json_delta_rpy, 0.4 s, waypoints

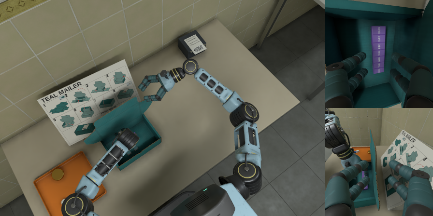R 592 -147 273, 17 94 -29, 99 -16 5, 38, tips 19 -27 131, 19 27 131, -19 27 131, -19 -27 131. L 521 28 78, 29 1 -96, 96 0 29, 47, tips 19 31 131, 19 -32 132, -19 -31 131, -19 31 131. Base. Camera 111 98 1331, 33 -23 -92, -58 -81 -1

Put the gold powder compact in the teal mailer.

{"right": {"position": {"x": -0.1, "y": 0.1, "z": 0.0}, "rotation": {"roll": -0.1, "pitch": 0.0, "yaw": 0.0}, "thumb": {"thumb_x": 0.0, "thumb_y": -0.3, "thumb_z": -0.4}, "index": {"index_x": 0.0, "index_y": 0.3, "index_z": 0.7}, "middle": {"middle_x": 0.0, "middle_y": 0.1, "middle_z": -0.5}, "ring": {"ring_x": 0.0, "ring_y": 0.1, "ring_z": 0.0}}, "left": {"position": {"x": -8.5, "y": 3.8, "z": 27.6}, "rotation": {"roll": 0.1, "pitch": 0.2, "yaw": 0.7}, "thumb": {"thumb_x": 0.0, "thumb_y": 0.5, "thumb_z": 0.0}, "index": {"index_x": 0.0, "index_y": -1.0, "index_z": 0.0}, "middle": {"middle_x": 0.0, "middle_y": -1.0, "middle_z": 0.0}, "ring": {"ring_x": 0.0, "ring_y": 1.1, "ring_z": 0.0}}, "base": {"forward": 0.0, "left": 0.1, "turn_left": 0.0}}
